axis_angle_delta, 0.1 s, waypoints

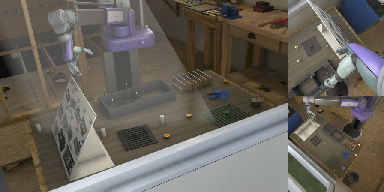R 739 -311 342, -14 69 -71, 45 -59 -67, 93, tips 15 -10 122, 24 104 119, 6 105 123, -9 32 78, -19 32 71. Base. Camera 2089 -363 870, -85 20 -48, 27 96 -7

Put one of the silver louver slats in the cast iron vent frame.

position: 0.1 0.1 0.0; rotation: -0.64 -0.49 0.59 0.6; thumb: 0.1 0.0 0.0; index: 0.0 0.0 0.0; middle: 0.0 0.0 0.0; ring: 0.0 0.0 0.0; little: 0.1 0.0 0.0
base: -0.8 6.2 0.1
